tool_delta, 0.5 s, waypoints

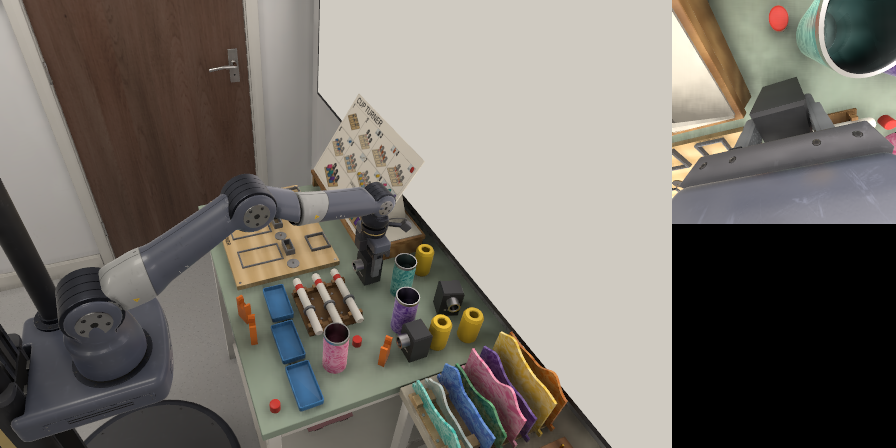R 134 911 907, 0 100 -1, 39 0 -92, 56. Base. Camera 977, 3 65 76, 100 -5 0

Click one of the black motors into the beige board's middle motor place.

R490463418500500500490 B500500500
